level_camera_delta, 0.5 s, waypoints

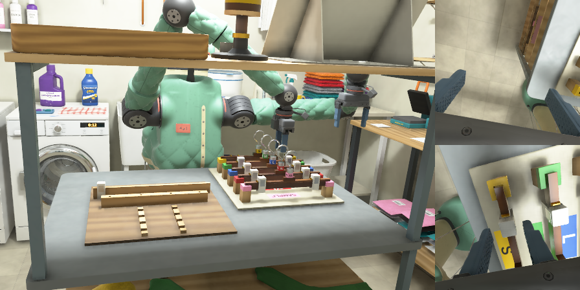R 271 396 1478, 0 100 0, 26 0 -97, 42. L 542 292 1504, 0 100 0, -97 0 -26, 110. Base. Camera 500, 1 26 97, 100 -5 0

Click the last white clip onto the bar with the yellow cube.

R329487448500500500500 L500500500
